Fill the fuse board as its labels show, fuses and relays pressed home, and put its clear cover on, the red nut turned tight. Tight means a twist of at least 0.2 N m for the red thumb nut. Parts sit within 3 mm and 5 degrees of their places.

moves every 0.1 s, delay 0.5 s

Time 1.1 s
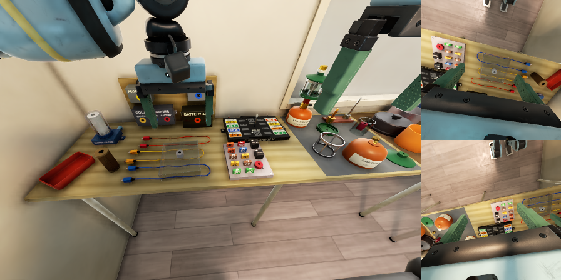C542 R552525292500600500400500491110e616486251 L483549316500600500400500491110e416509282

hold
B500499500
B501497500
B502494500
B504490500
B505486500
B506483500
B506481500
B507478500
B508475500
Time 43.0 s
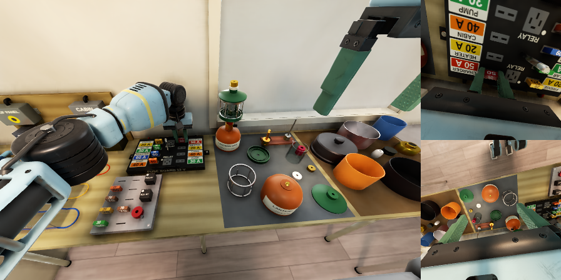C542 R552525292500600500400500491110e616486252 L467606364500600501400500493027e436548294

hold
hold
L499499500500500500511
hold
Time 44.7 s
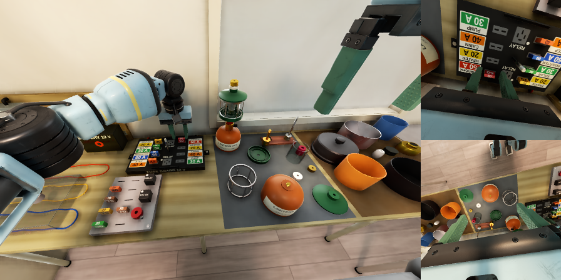C542 R552525292500600500400500491110e616486251 L469595356500600500400500493038e427541292

L464501460
L464501461
L464501460e460499470
L464500460e462496467
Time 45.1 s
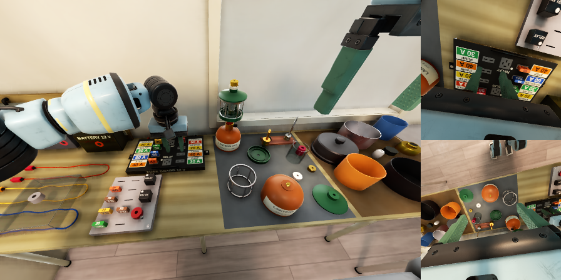C542 R552525292500600500400500491110e616486251 L466595336500600501400500492038e409539288

L464500461500500501500
L464501461
L463501461
L464501461
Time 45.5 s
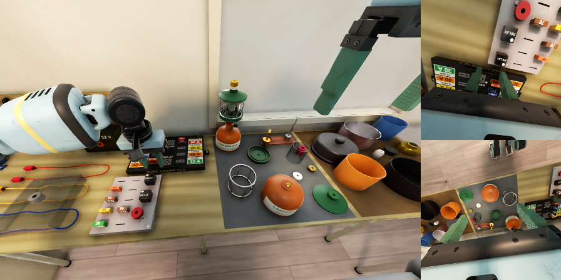C542 R552525292500600500400500491110e616486251 L451595319501600501400501492038e390539277

L471511468
L480525478
L489529489
L496524496
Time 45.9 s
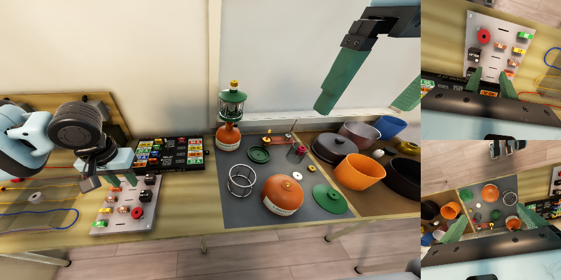C542 R552525292500600500400500491110e616486251 L436595302500600501400500492038e373539262

L500516500
L501509500
L500504500
hold
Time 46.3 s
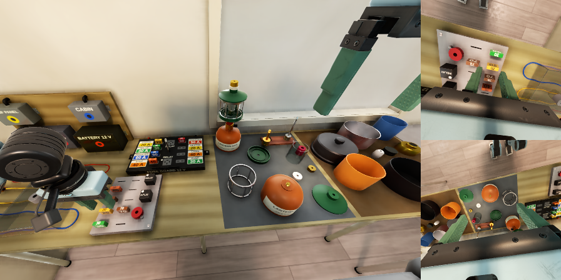C542 R552525292500600500400500491110e616486251 L425602290500600500400500492038e363542245

hold
L500500500500500500461
hold
hold
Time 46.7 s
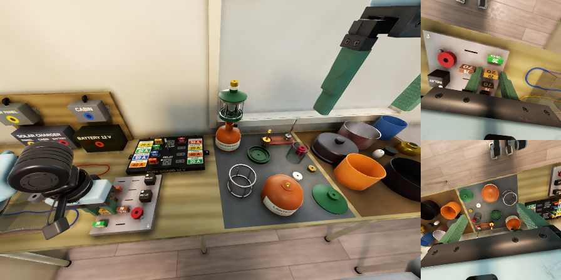C542 R552525292500600500400500491110e616486251 L425608289500600500400500492038e363545244

hold
hold
hold
L500491500
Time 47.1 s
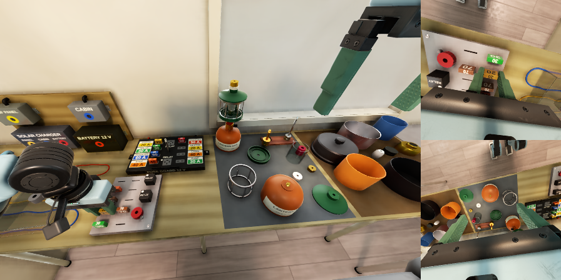C542 R552525292500600500400500491110e616486251 L424608289500600500400500492028e362545244

L501480501e499490500
L505468506e502486506
L511463512e507484515
L522473524
L531490534
L536498539
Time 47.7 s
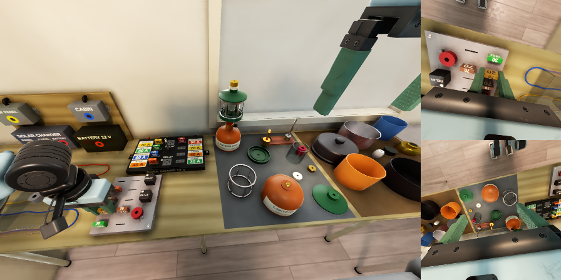C542 R552525292500600500400500491110e616486251 L425605289500600500400500492027e363545244

L537500540
L536500539
L536500539
L536500540500500499500e539498532
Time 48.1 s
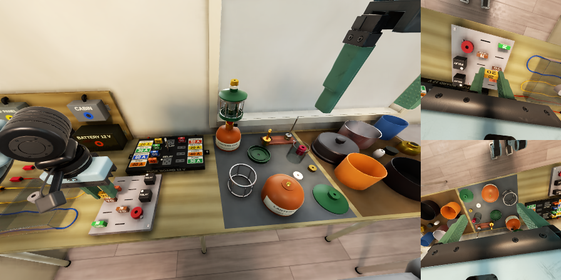C542 R552524292500600500400500491110e616486251 L431592297500600500400500492027e366538251

L536501540e541497529
L536501540
L535501540
L530501542
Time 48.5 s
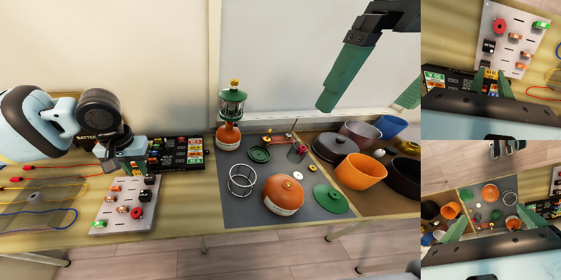C542 R552524292500600500400500491110e616486251 L447592313499600500400499492027e381537270

L522501545
L508505546
L496510542
L493517526
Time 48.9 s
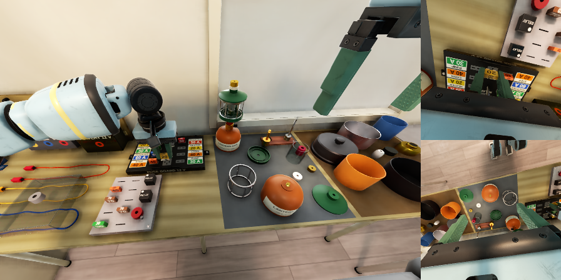C542 R552525292500600500400500491110e616486251 L462593331500600499400500492027e399538283

L496520510e505507501
L498515502
L498507500
L499503500
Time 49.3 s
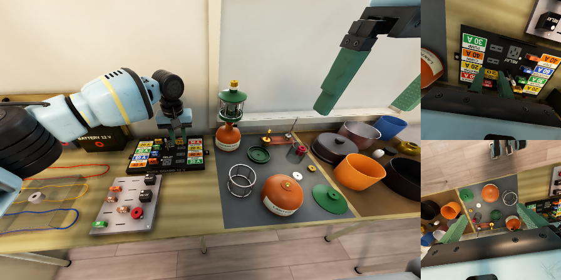C542 R552525292500600500400500491110e616486251 L469594350500600499400500492027e418539291

hold
L500501500
hold
hold
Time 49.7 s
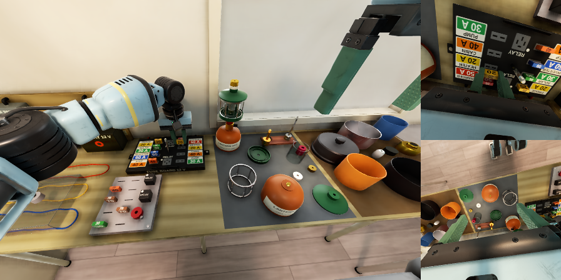C542 R552525292500600500400500491110e616486251 L468600354500600500400500492027e423542292

L500504500
L501508500
L501510500
L500509500
L500506500
L500506500
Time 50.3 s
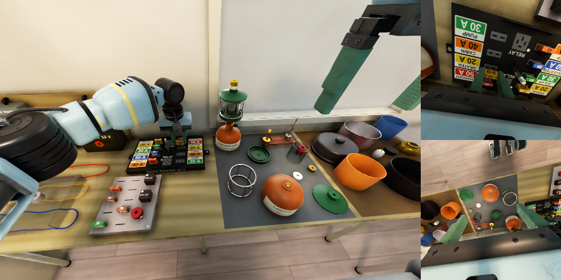C542 R552525292500600500400500491110e616486251 L468601354500600500400500492027e423543292

hold
hold
L500511500
L500517500
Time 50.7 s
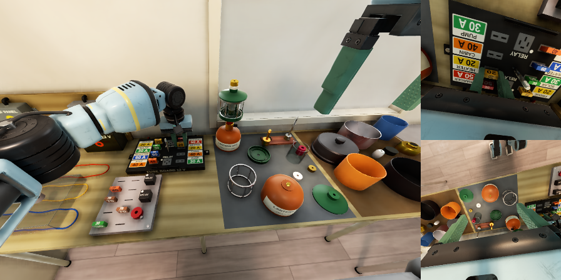C542 R552525292500600500400500491110e616486251 L468604354500600500400500492027e423544292

L500520500
L500524500
L500521500
L499520500
L499514500
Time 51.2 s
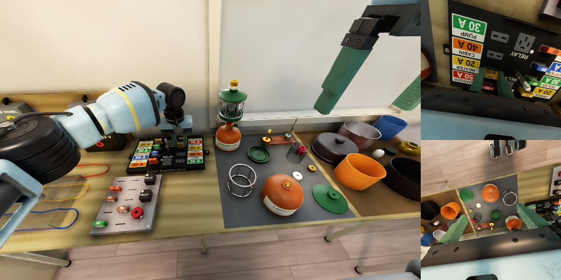C542 R552525292500600500400500491110e616486252 L468605355500600501400500492027e424545292

L499508500
L499503500
L500499500
hold
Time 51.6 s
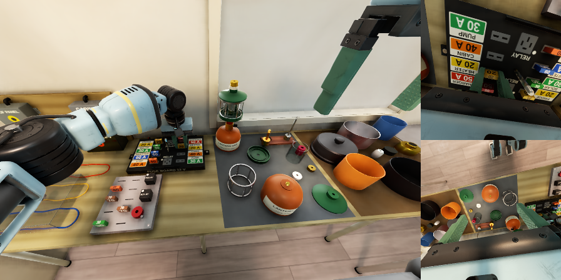C542 R552525292500600500400500491110e616486252 L468606355500600501400500492027e424546293

hold
hold
L500499500500500499511
hold
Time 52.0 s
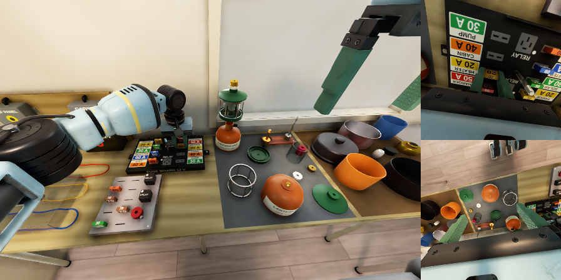C542 R552525292500600500400500491110e616486251 L468606354500600501400500492027e423546292

hold
hold
L500498500
L499490500
L500481498e498487500
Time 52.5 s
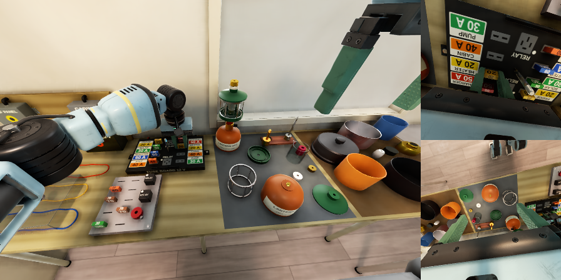C542 R552525292500600500400500491110e616486251 L468606354500600500400500492027e423546292

L504475485
L505475471
L495484461500500501500
L483494457
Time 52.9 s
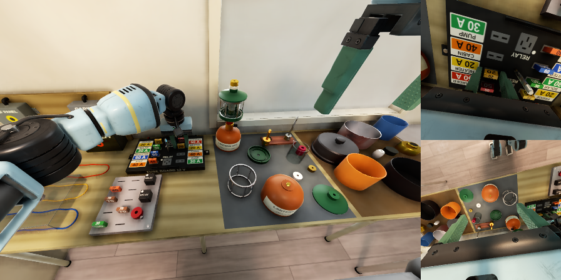C542 R552525292500600500400500491110e616486251 L468606354500600500400500492038e423546292

L469501459e451497480
L459501465e452497477
L455501468e453498473
L455501468
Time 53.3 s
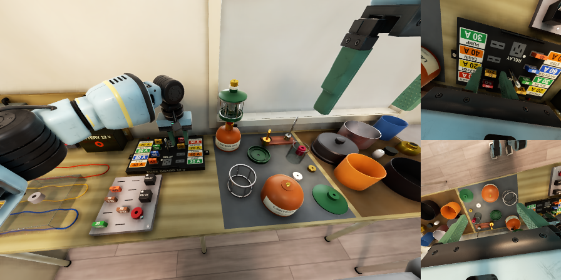C542 R552525292500600500400500491110e616486251 L470596348501600501400501492038e418540291

L455501468
L455500468
L455500468
L457503469
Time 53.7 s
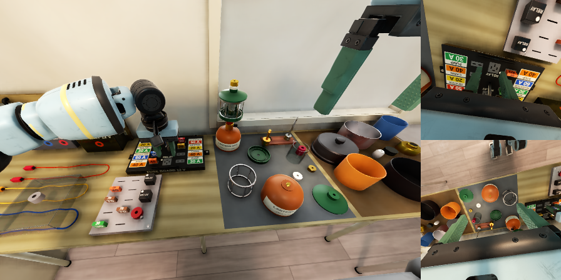C542 R552525292500600500400500491110e616486251 L458595331500600501400500492038e398539283

L466515475e474504466
L477526483
L488528492
L496523498
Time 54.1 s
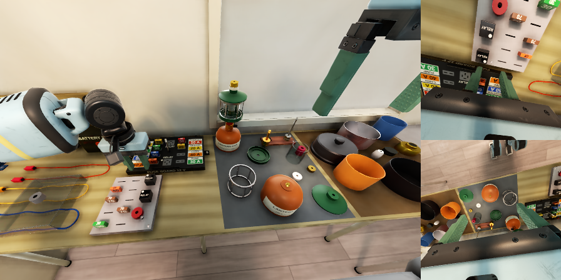C542 R552526292500600500400500491110e616486251 L439595318500600501400500492038e379540269

L500514501
L501507500
L500503500
hold
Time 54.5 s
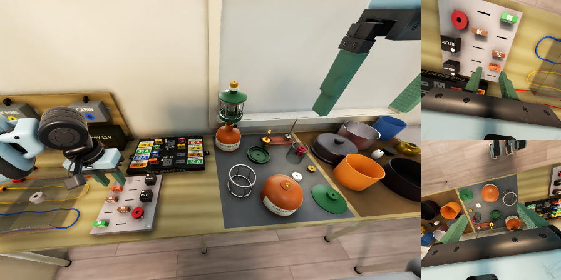C542 R552526292500600500400500491110e616486252 L424601307500600500400500492038e368542255

hold
L500500500500500500461
hold
hold
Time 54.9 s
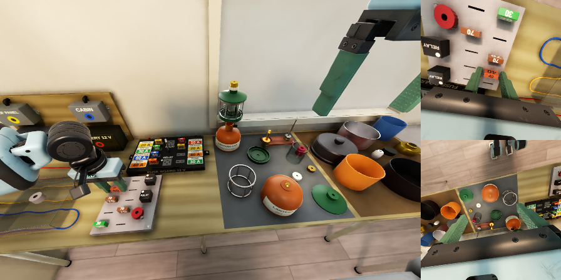C542 R552526292500600500400500491110e616486251 L423608306500600500400500492038e368545254

hold
hold
hold
L500490500
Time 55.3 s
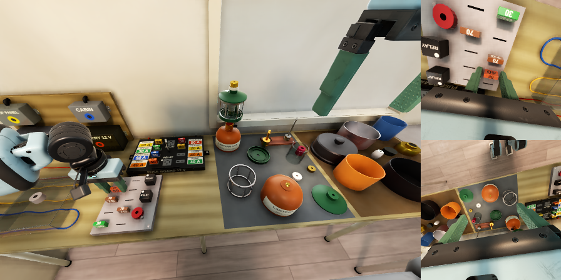C542 R552526292500600500400500491110e616486251 L423609306500600500400500492034e368545254

L502478501
L508467506
L517464512
L530475521e522485530
L541490529
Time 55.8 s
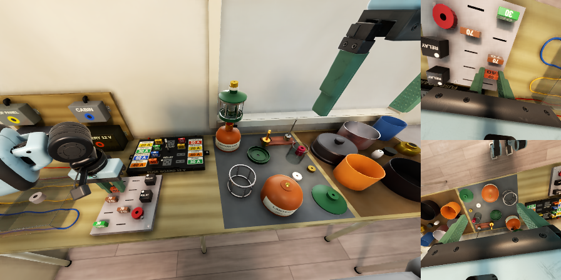C542 R552526292500600500400500491110e616486251 L423608306500600500400500492027e368545254

L546499533
L546500533
L545500532
L545500532
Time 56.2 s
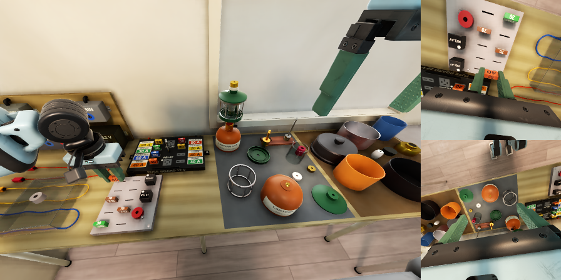C542 R552526292500600500400500491110e616486252 L428595310500600500400500492027e370541257

L546501533e549498529
L543502533e548498524
L531505534e542501518
L517510533
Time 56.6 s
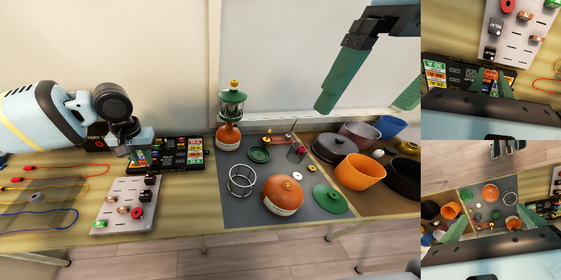C542 R552525292500600500400500491110e616486251 L448593324500600500400500492027e386538274

L506516522
L501521509
L499517501
L499508500
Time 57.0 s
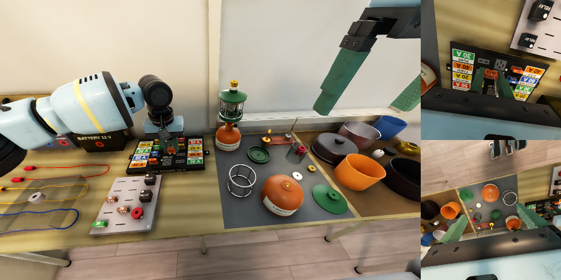C542 R552526292500600500400500491110e616486251 L466593338500600500400500492027e406538287

L499503500
L499502500
hold
hold
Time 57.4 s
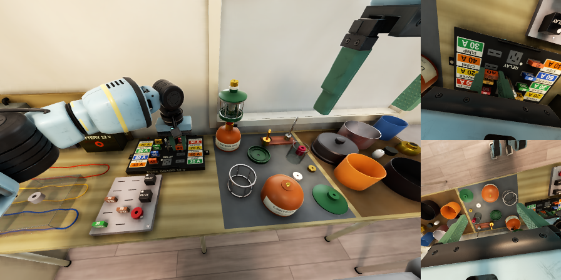C542 R552525292500600500400500491110e616486251 L469600345500600500400500492027e416542290

hold
L500503500
L500506500
L500509500
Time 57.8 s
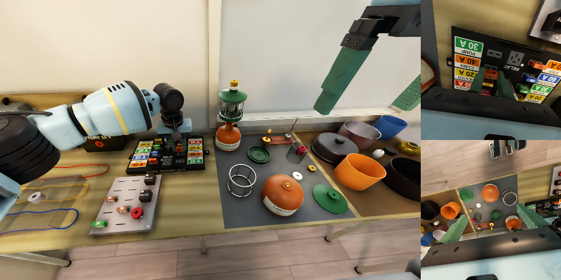C542 R552525292500600500400500491110e616486251 L469602345500600500400500492027e416543290

L500509500
L500507500
L499507500
hold
hold
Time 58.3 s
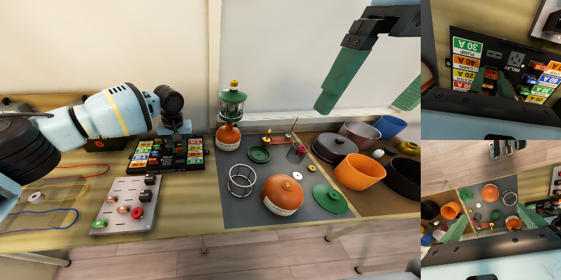C542 R552525292500600500400500491110e616486251 L469603345500600500400500492027e416544290

L499512500
L499518500
L500522500
L499526500499500500500
L499527501
L499522500
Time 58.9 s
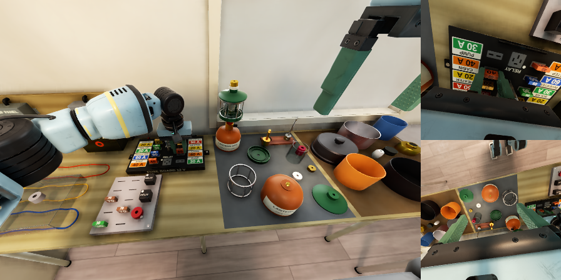C542 R552525292500600500400500491110e616486252 L469604346500600501400500492027e416545290

L499515500
L499508500e499500500
L499503500
L499499500
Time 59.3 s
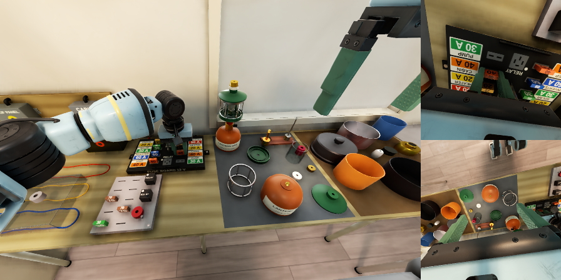C542 R552525292500600500400500491110e616486252 L469607346500600501400500492028e416546291

hold
hold
L499498500500500500511
hold
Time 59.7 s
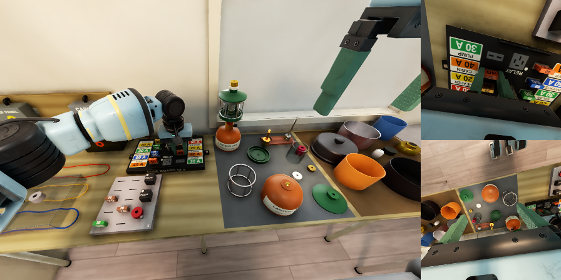C542 R552525292500600500400500491110e616486252 L469607346500600501400500492027e416546291

hold
hold
L501499500
L500491500
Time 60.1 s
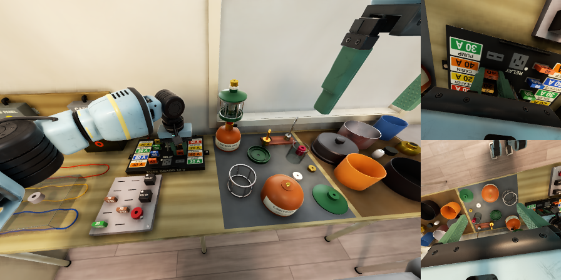C542 R552525292500600500400500491110e616486251 L469606345500600500400500492027e416545290

L501481499
L503475490
L504474479
L491483468e471488489
L475494461e457492482
